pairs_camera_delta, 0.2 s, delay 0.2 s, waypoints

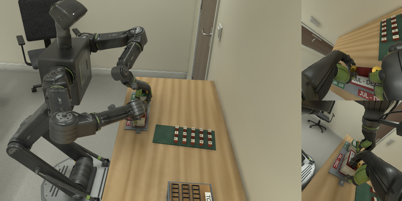R -69 80 1336, 0 65 76, 8 -76 65, 33, tips 15 23 124, 24 71 125, 6 71 126, -10 40 66, -22 39 59. L -34 6 1425, 4 81 58, -86 32 -39, 16, tips 18 -31 124, 24 -64 126, 6 -60 125, -10 -40 63, -21 -39 57. Base. Camera 880, 3 -83 -55

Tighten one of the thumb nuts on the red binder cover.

R: position x=-1 y=+7 z=+4 rotation rx=-1.5 ry=-0.5 rz=+0.8 grip=-1 thumb thumb_x=+0 thumb_y=+0 thumb_z=+0 index index_x=+0 index_y=+0 index_z=+0 middle middle_x=+0 middle_y=+0 middle_z=+2 ring ring_x=+0 ring_y=+0 ring_z=+0 little little_x=+0 little_y=+0 little_z=+0 | L: position x=+2 y=-1 z=+2 rotation rx=-1.8 ry=+41.8 rz=+28.1 grip=-16 thumb thumb_x=-2 thumb_y=-23 thumb_z=-8 index index_x=-2 index_y=+15 index_z=-5 middle middle_x=+0 middle_y=+10 middle_z=-4 ring ring_x=+0 ring_y=+0 ring_z=-4 little little_x=+1 little_y=-1 little_z=-3 | base forward=+0 left=+0 turn_left=+0.0
